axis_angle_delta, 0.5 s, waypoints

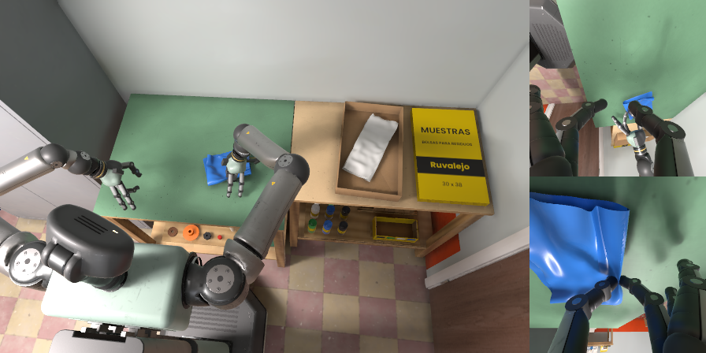R 553 -110 835, -17 37 -91, -92 -39 2, 0, tips 0 -9 146, 23 88 140, 0 7 149, -23 79 145. L 451 203 972, 16 -42 -89, 98 0 18, 30, tips 0 25 145, 23 -102 129, 0 -23 147, -23 -102 129. Base. Camera -48 -402 2150, 42 10 -90, 10 -99 -6

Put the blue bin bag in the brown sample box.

right position: 1.8 0.9 5.1; rotation: 0.41 -0.91 -0.02 3.4; thumb: 0.0 1.5 -0.7; index: 0.0 -1.0 0.4; middle: 0.0 -2.3 -1.2; ring: 0.0 -0.2 0.0
left position: 0.0 0.0 0.0; gripper: 3.0; thumb: 0.0 0.0 0.0; index: 0.0 0.0 0.0; middle: 0.0 0.0 0.0; ring: 0.0 0.0 0.0
base: 0.0 0.0 0.0
